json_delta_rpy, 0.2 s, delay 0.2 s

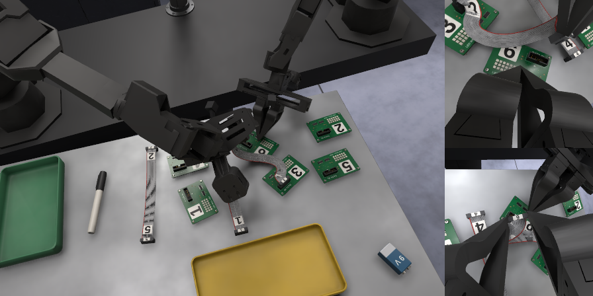R 362 12 60, -42 52 -75, 10 84 53, 24. L 348 65 17, 47 -46 -75, -70 -71 0, 0. Camera 762 -80 630, -55 8 -83, 27 96 -9

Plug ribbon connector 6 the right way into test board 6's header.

{"right": {"position": {"x": -0.9, "y": 3.4, "z": 0.2}, "rotation": {"roll": -6.2, "pitch": 4.7, "yaw": -10.4}, "grip": 0.21}}
